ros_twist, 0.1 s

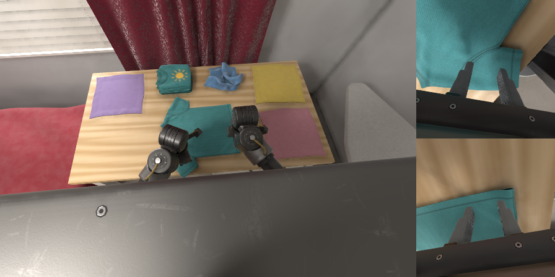R 410 -153 891, 3 0 -100, -100 0 -3, 39. L 358 72 892, 5 -3 -100, -95 -32 -4, 40. Base. Camera 109 -5 1617, 40 -4 -91, -9 -100 0

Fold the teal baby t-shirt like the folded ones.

right_twist: {linear: {x: -0.059, y: -0.010, z: -0.002}, angular: {x: -0.01, y: -0.03, z: 0.00}}
right_gripper: {position: 0.031}
left_twist: {linear: {x: -0.081, y: -0.035, z: 0.003}, angular: {x: -0.02, y: -0.09, z: 0.31}}
left_gripper: {position: 0.032}
cmd_vel: {linear: {x: 0.000, y: 0.000}, angular: {z: 0.00}}
